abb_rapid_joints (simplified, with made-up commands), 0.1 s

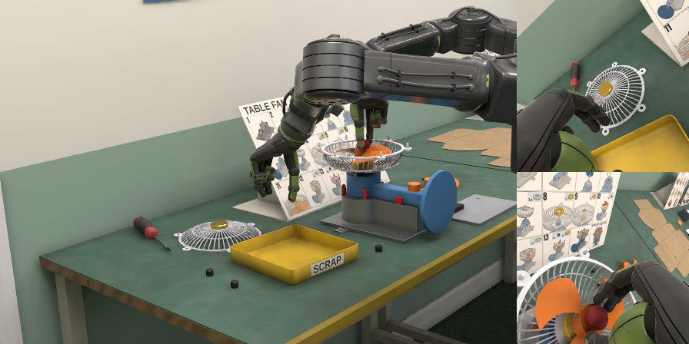R joints 101 -3 -102 73 79 -110 136, 510 3 193, 0 -1 -100, 43 -90 1, 31, tips 15 24 124, 24 70 126, 5 70 126, -10 43 56, -22 41 51. L joints 110 58 -123 109 60 -50 66, 529 274 135, 0 -1 -100, -100 -1 0, 54, tips 15 -12 124, 24 -81 125, 6 -81 125, -10 -41 66, -21 -39 59. Torso joints 411. Base. Camera -454 1348 557, 67 -70 -25, -73 -68 -5
T_ROB_R: MoveAbsJ [101.3,-2.9,-101.8,73.5,79.2,-109.6,135.6], v10, fine, tool0;
T_ROB_R: g_MoveTo 31.0;
T_ROB_R: Set_thumb [15.1,23.8,124.3];
T_ROB_R: Set_index [23.7,70.0,125.6];
T_ROB_R: Set_middle [5.4,69.7,125.5];
T_ROB_R: Set_ring [-9.9,43.1,56.2];
T_ROB_R: Set_little [-21.8,41.2,51.0];
T_ROB_L: MoveAbsJ [110.3,57.6,-123.4,108.8,59.8,-50.0,65.9], v10, fine, tool0;
T_ROB_L: g_MoveTo 54.1;
T_ROB_L: Set_thumb [15.1,-12.1,124.4];
T_ROB_L: Set_index [24.0,-81.0,125.2];
T_ROB_L: Set_middle [6.2,-81.4,125.2];
T_ROB_L: Set_ring [-9.6,-40.7,65.6];
T_ROB_L: Set_little [-21.5,-39.3,59.3];
Set_torso [410.9];
Set_base [0.0,0.0,0.0];

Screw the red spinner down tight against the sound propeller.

T_ROB_R: MoveAbsJ [102.3,3.9,-101.4,86.3,71.9,-100.9,121.2], v600, fine, tool0;
T_ROB_R: g_MoveTo 37.8;
T_ROB_R: Set_thumb [15.4,20.3,124.5];
T_ROB_R: Set_index [23.7,73.0,125.6];
T_ROB_R: Set_middle [6.4,72.7,125.5];
T_ROB_R: Set_ring [-9.9,41.1,63.2];
T_ROB_R: Set_little [-21.7,40.4,53.8];
T_ROB_L: MoveAbsJ [110.2,57.5,-123.4,108.7,59.7,-49.9,66.0], v10, fine, tool0;
T_ROB_L: g_MoveTo 54.2;
T_ROB_L: Set_thumb [15.2,-11.5,124.3];
T_ROB_L: Set_index [24.2,-81.8,125.2];
T_ROB_L: Set_middle [6.2,-81.2,125.2];
T_ROB_L: Set_ring [-9.6,-40.7,65.5];
T_ROB_L: Set_little [-21.4,-39.1,59.3];
